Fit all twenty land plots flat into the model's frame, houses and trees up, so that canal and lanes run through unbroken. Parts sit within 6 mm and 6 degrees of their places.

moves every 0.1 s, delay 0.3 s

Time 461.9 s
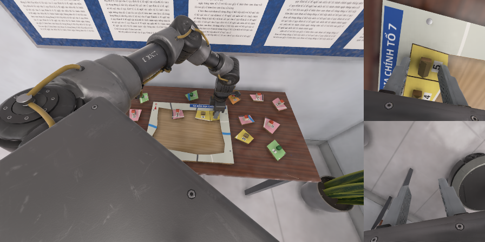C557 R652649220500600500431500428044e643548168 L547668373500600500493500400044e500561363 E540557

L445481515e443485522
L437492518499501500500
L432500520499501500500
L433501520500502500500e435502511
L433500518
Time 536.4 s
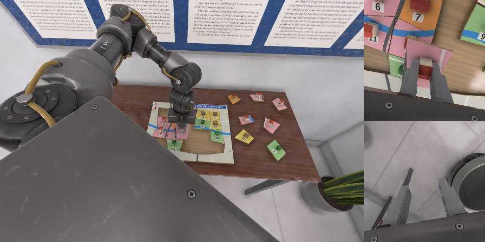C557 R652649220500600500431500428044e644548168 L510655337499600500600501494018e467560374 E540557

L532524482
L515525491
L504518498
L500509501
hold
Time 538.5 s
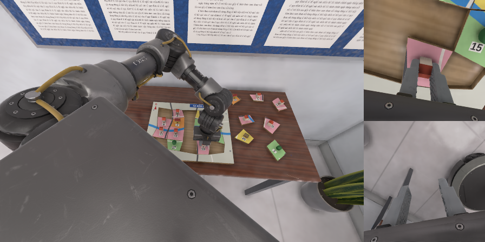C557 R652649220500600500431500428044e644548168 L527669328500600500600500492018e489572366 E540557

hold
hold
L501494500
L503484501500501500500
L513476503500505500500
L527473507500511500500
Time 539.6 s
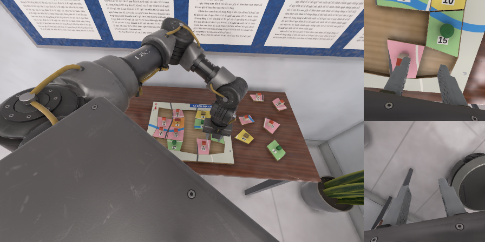C557 R652649220500600500431500428044e644548168 L543659332499600500597500474044e499563363 E540557

L561500516500518499500
L558500516500517499500
L550501514501515500500
L538501511501511499500
L525500507501507499500
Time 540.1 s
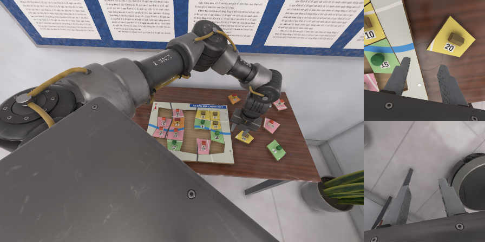C557 R652649220500600500431500428044e644548168 L576658340499600499583500444044e521560347 E540557

L513500505501504499500
hold
hold
hold
L500500500
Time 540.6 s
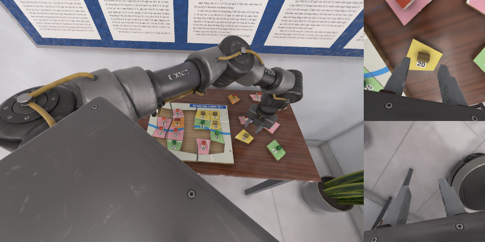C557 R652649220500600500431500428044e644548168 L585658342500600500577500436044e531562335 E540557

L500501500
L498510497
L496520495
L495529495
L496530496
L498525497
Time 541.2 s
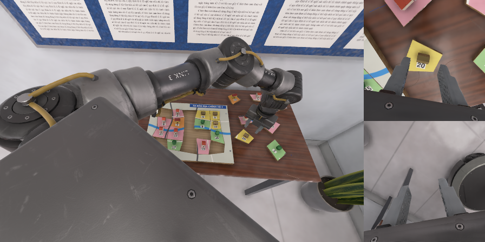C557 R652649220500600500431500428044e644548168 L584662342500600500577500436044e530564335 E540557

L500516499
L500507500
hold
hold
L500500500500500500472
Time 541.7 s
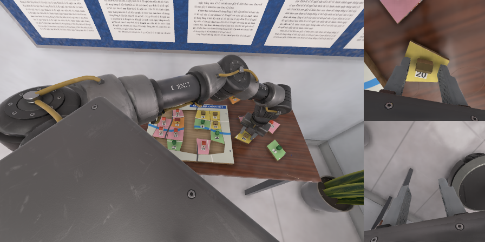C557 R652649220500600500431500428044e643548168 L583673341500600500577500436044e531572331 E540557

L500500500
hold
L499501500
hold
hold
hold
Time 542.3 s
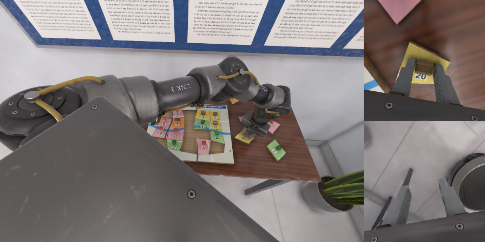C557 R652649220500600500431500428044e643548168 L584673340500600500577500436024e531572331 E540557

hold
L500491500
L499480500
L494465499499496500500
L486458495499492500500
L471464489500485500500
L456477483500480500500e464484541
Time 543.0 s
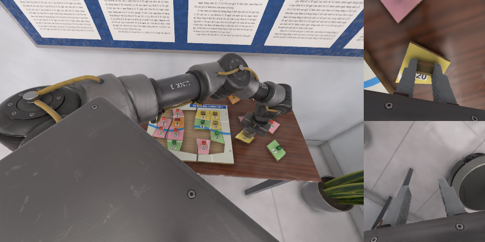C557 R651649220500600500431500428044e643548168 L583666340500600500578500437024e529566336 E540557

L446490480499477500500e461495538
L444496479499476500500
L444503478499476501500
L447508479499477501500
L459517484499482501500
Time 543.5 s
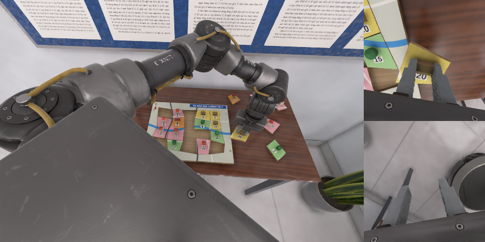C557 R652649220500600500431500428044e644548168 L562655333501600500594499466024e512560355 E540557

L471525489500488501500
L485524494500494501500
L494517498
L499508500
L500503499
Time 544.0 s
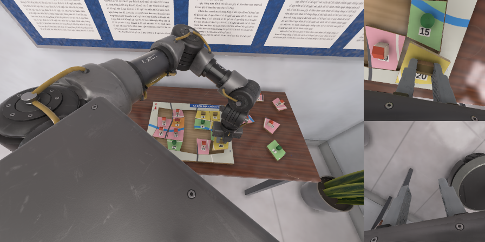C557 R652649220500600500431500428044e644548168 L545663326500600500600500492024e502569360 E540557

hold
hold
hold
L500505500
L500510500500499500500
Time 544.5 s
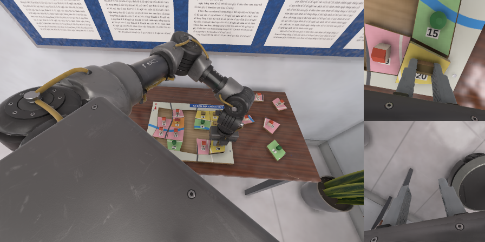C557 R652649220500600500431500428044e644548168 L544666326500600500600500492024e502571360 E540557

L500512500
L500510501
L500508500
L500506499
hold
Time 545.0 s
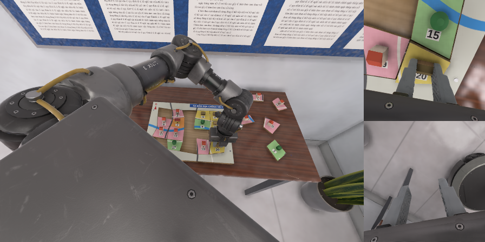C557 R652649220500600500431500428044e644548168 L544670326500600500600500493024e502573359 E540557

hold
L500501499499500500521
hold
hold
hold
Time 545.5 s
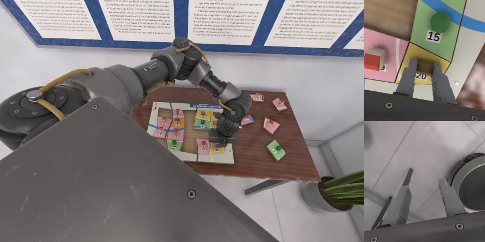C557 R652649220500600500431500428044e644548168 L544671326500600500600500493024e502574359 E540557

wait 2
L500494500
L499483501
L496468503
L491455506e494460513
L481453513e486451517
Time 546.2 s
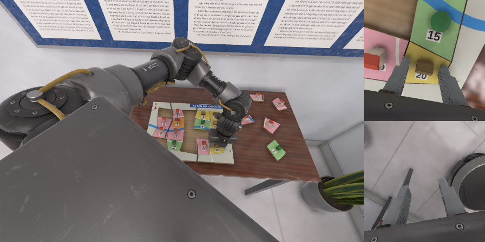C557 R652649220500600500431500428044e644548168 L544670325500600499600500493045e501573359 E540557

L465463523e466459523
L452479531500500500500e448477525
L446491536e439489523
L443498538e434493519
L443500538
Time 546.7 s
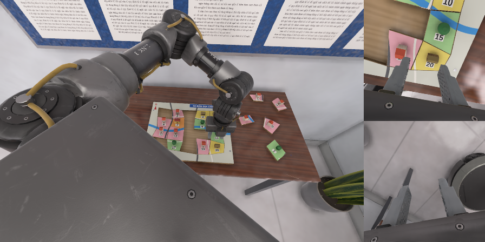C557 R651649220500600500431500428044e643548168 L534651333500600500600500493045e488555369 E540557

L443500537
L444500536
L444500537
L443500537
L443501537
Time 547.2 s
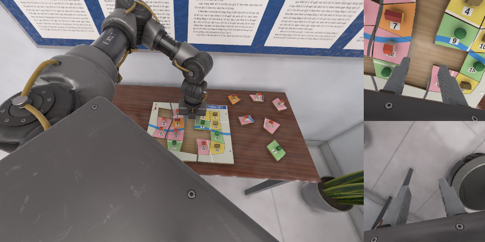C557 R652649220500600500431500428044e644548168 L504650353500600500600500493045e454553375 E540557

L444500537
L446500536
L448500535
L455500531
L464500524
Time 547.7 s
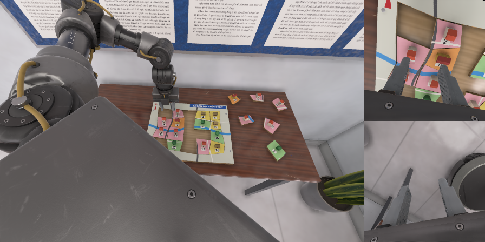C557 R652649220500600500431500428044e644548168 L479650370500600499600500493045e423552370 E540557

L478500515
L490499506
hold
hold
hold
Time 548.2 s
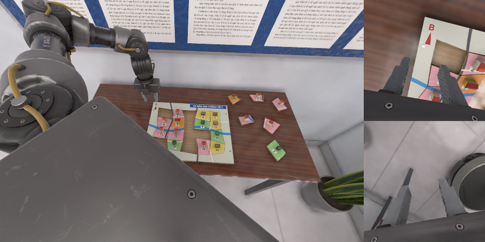C557 R652649220500600500431500428044e644548168 L461650382500600499600499493045e410552365 E540557

B501500500
B510500500
B524500500
B536500499
L504503504 B538500499
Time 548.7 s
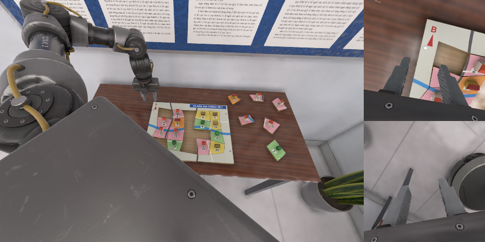C557 R652649220500600501431501428044e645548169 L461650382500600500600500493045e411552366 E540557

B531500499
hold
B503500504
B499500513
B499500522
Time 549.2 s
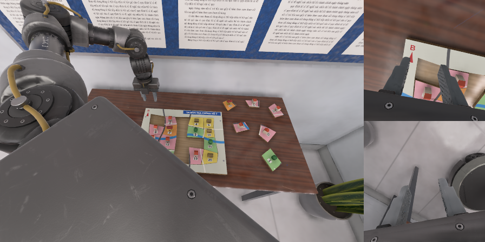C557 R651650219500600500431499428044e642548166 L460651381500600499600500493045e408552362 E540557

B500500531
R502502505 L502503504 B501500539
L500501501 B500500547
B500500552
R498498498 B500500559
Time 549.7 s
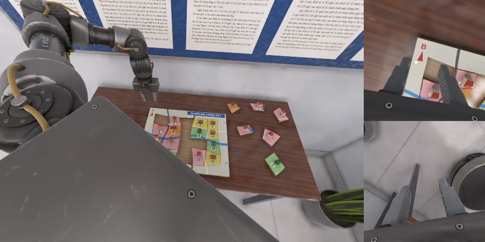C557 R651650220500600500431500428044e643548168 L461650382500600500600500493045e410552364 E540557

L498500500 B499500566
R501501502 L500501501 B499500570
R500500502 B500500575
B501500578
B500500581
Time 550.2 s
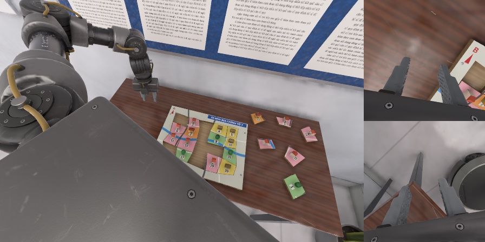C557 R651649220500600500431500428044e643548168 L460650382500600500600500493045e410552365 E540557

L499500500 B500500584
R500500500 B500500584
L499500500500499500500 B500500583
B500500584
B500500581
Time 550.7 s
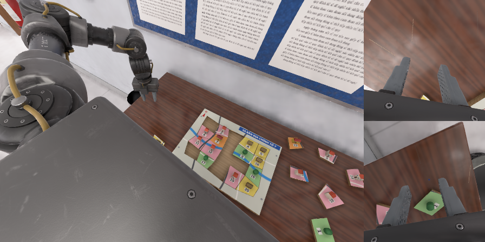C557 R652649220500600500431500428044e645548173 L460650382500600500600500493045e406552362 E540557

B500500577
B499500575
R500500499 B500500569
L501499499 B500500564
B500500557
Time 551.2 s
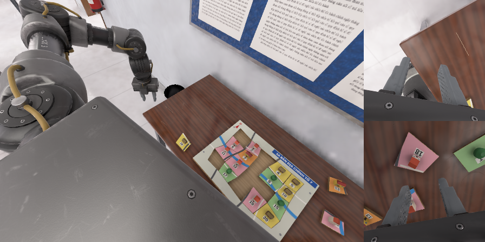C557 R652649220500600500431500428044e644548169 L460650382500600500600500494045e410552364 E540557

B500500551
R500500499 L501500500 B500500544
B500500536
B500500528
R500500499 L501499500500501500500 B500500518
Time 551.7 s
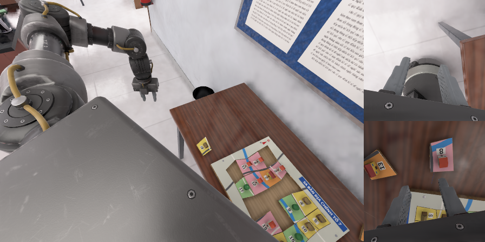C557 R652649220500600500431500428044e645548171 L460650382500600500600500494045e408552363 E540557

B500500510
R501500498 L502499500
hold
R500500499
hold
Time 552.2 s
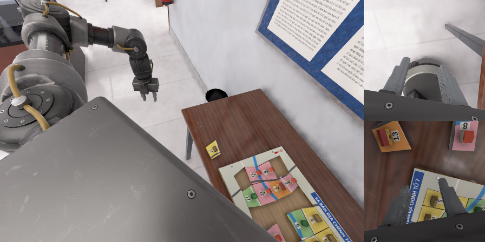C557 R652649220500600500431500428044e644548168 L461650382500600500600500493045e410552365 E540557

hold
hold
E498500
E485500
E460500
E428500
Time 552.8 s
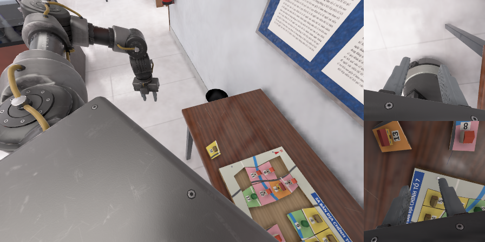C557 R652649221500600500431500428044e644548169 L460650382500600500600500493045e410552364 E540557

E396500
E369500
E351500
E344500
E348500
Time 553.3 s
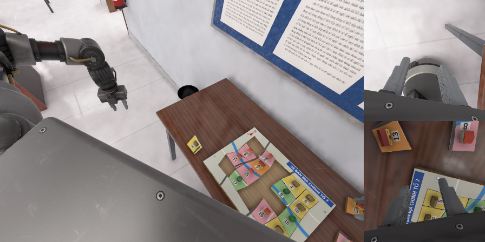C557 R642649290500600500471500404044e658548241 L398650348500600500592500539045e361552309 E513557

E362500
E385500
E416500
E451500
hold
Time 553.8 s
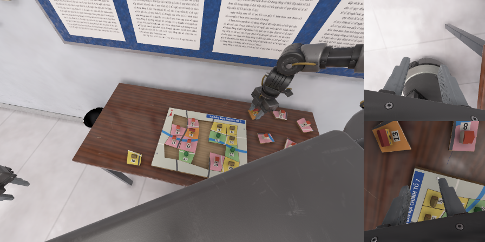C557 R566649371500600500544500410044e612548346 L348650248500600500541500591045e347552195 E470557

hold
hold
hold
hold
hold
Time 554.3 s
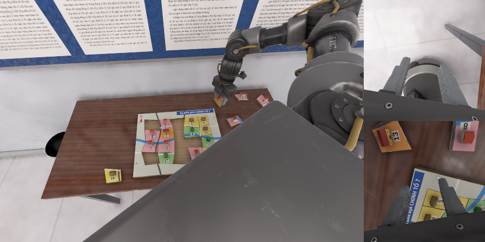C557 R549649378500600500554500416044e598548359 L348650230500600500530500595045e353552177 E463557

R508501493500503500500
R516503485500507500500
R528505474500511500500
R537506467500514500500
R543507461500516500500
R545507459500518500500
R546507458499519500500
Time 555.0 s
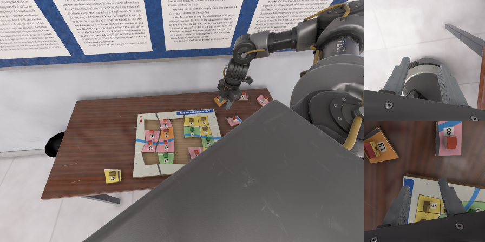C557 R561651368500600501540501408044e608550352 L348650230501600500530500595045e353552177 E463557

R545507459499518500500
R545508459500518500500
R545508458500518500500
R546508458500518500500
R545507459500518500500e528496440
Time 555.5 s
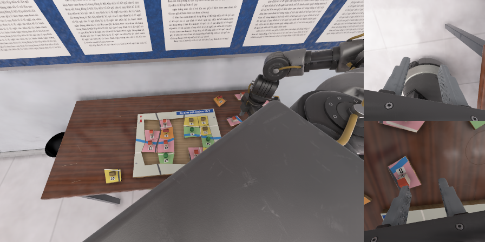C557 R581655349500600500512500401044e629552329 L348650230501600500530500595045e353552177 E463557

R540506463500516500500e521498443
R533506470500513500500e516497453
R523504479500509500500e509497467
R514503487500505500500e505499479
R506501494500503500500e502499490
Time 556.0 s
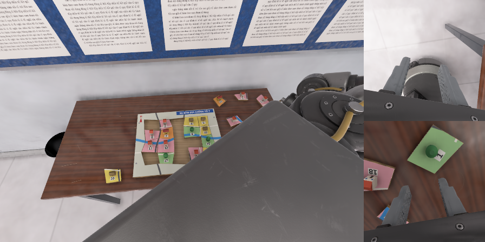C557 R601658330500600501484500401044e641551302 L348650230500600500530500595045e353552177 E463557

Re501499498
hold
hold
hold
hold
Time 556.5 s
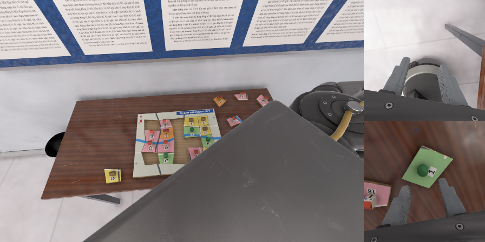C557 R605659326500600501478500402044e643550296 L348650230500600500530500595045e353552177 E463557

R504509500499500499500
R508520499e499509505
R508528499e498514506
R506529499e497515507
R503523500e497512508
R501515500
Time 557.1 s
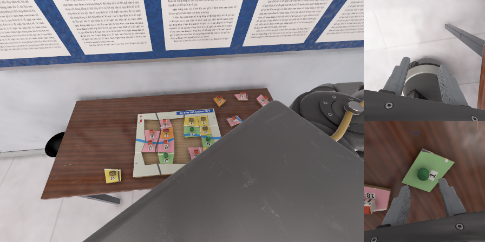C557 R607665326501600499478500402044e642553298 L348650230501600500530500595045e353552177 E463557

R500507500
hold
hold
R500499500500500500469
R500500500
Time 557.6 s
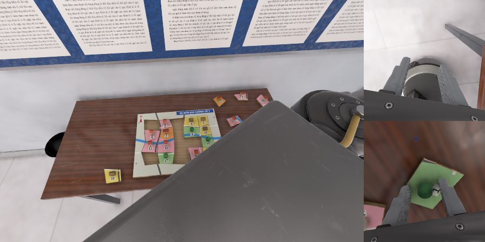C557 R608673326501600500478500402044e641557301 L348650230500600500530500595045e353552177 E463557

hold
hold
hold
hold
hold
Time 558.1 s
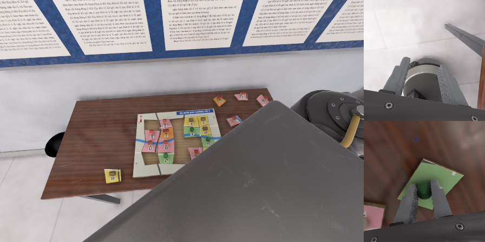C557 R608673326501600499478500402020e641557301 L348650230500600500530500595045e353552177 E463557

hold
R499489500
R498476500500499500500
R490462501500497500500e503482492
R477456504500495500500e500485501
R458466509500492500500
R442483513500489500500
R433495516500487500500
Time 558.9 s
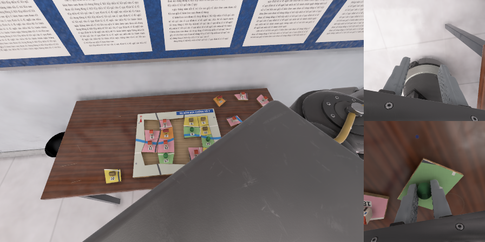C557 R605662326500600500481500402020e642551298 L348650230500600500530500595045e353552177 E463557

R432499516499487500500
R431500514499487500500
R431500513500487500500
R431500514500487500500
R431500514500487501500
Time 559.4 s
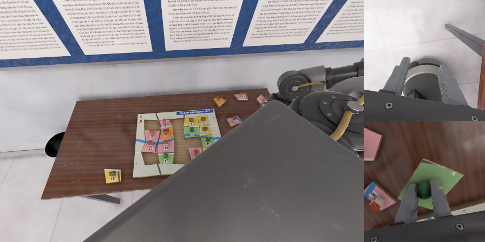C557 R576655333500600500500500400020e625553335 L348650230500600500530500595045e353552177 E463557

R431500515500487501500
R431500515500487500500
R432499514500487500500
R432499514500488500500
R432500514500488501500
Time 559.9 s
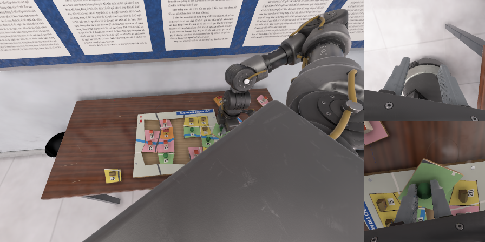C557 R539656341500600500525500403020e587557363 L348650230500600500530500595045e353552177 E463557

R432500514500487501500
R432500515500487501500
R431499515500487500500
R432499514500487500500
R431500514501487501500e439496493
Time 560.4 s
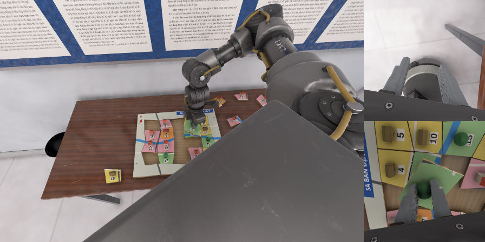C557 R505656349500600500545499411020e553558371 L348650230500600500530500595045e353552177 E463557

R432501515501488501500
R434504515500488501500
R449514511500490500500
R464525508501493500500
R482525504
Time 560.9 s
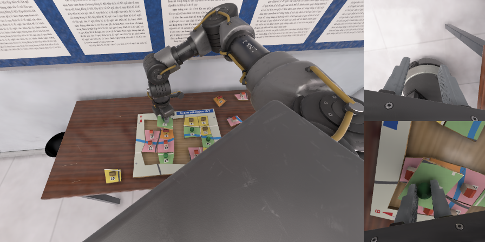C557 R474656356500600500562499421020e523557367 L348650230500600500530500595045e353552177 E463557

R494519502500499501500
R501510501
hold
hold
hold
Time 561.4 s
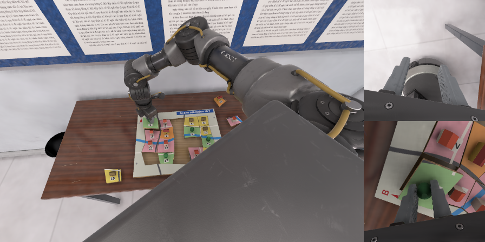C557 R461665359500600500568499427020e512564363 L348650230501600500530500595045e353552177 E463557

hold
R501504501
R501508502501500500500
R501510501
R500509500
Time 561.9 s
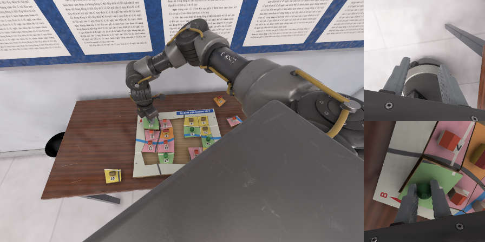C557 R461666359500600499568500427020e513564363 L348650230501600500530500595045e353552177 E463557

R500508500
R501506500
hold
hold
R500501500500500500524
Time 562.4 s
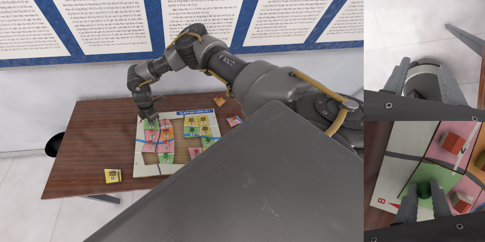C557 R462671359500600500568500427020e512567362 L348650230501600500530500595045e353552177 E463557

hold
hold
hold
hold
hold
R501494500
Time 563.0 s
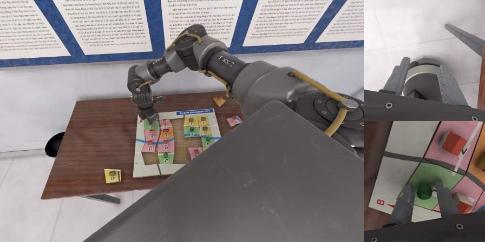C557 R461671359500600500568500427045e512567362 L348650230500600500530500595045e353552177 E463557

R503484501500501500500
R512474505500503500500
R526470510500506500500
R542474517500507500500
R554486521499508500500
